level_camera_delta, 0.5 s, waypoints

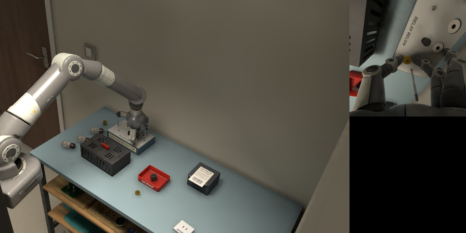R -95 1195 1454, 2 100 6, 23 -7 97, 26, tips 0 -26 175, 30 95 176, 0 23 178, -30 95 176. Base. Camera 1272, 5 58 81, 100 -9 0

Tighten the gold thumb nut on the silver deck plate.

R500501500500375501503t500499500i500512494m500502500r500512494 B500500500
